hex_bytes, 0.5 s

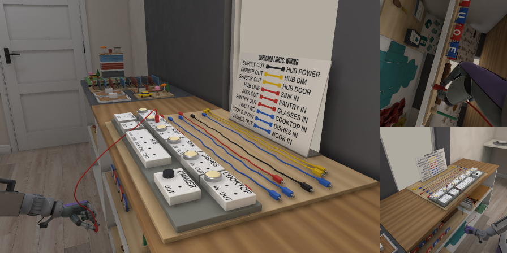R -377 711 994, 77 51 -39, 46 -3 89, 0, tips 15 39 122, 16 60 122, 7 32 71, -8 28 64, -17 31 57. Base. Camera 1212, 0 30 95, 100 1 0

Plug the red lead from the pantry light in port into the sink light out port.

5AB81769D800800800FFF80C80980280080080080080080080280C7FB800800800800800800
